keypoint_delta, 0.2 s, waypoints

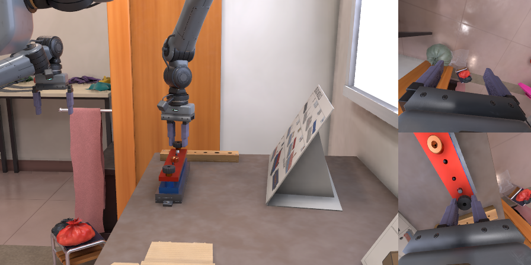R -65 367 1305, 0 100 1, -96 0 29, 32. L -482 286 1406, 0 100 0, -100 0 -5, 94. Base. Camera 466, 0 25 97, 100 0 0

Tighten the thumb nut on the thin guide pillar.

R501500500504500478491499522 L500500500 B500500500
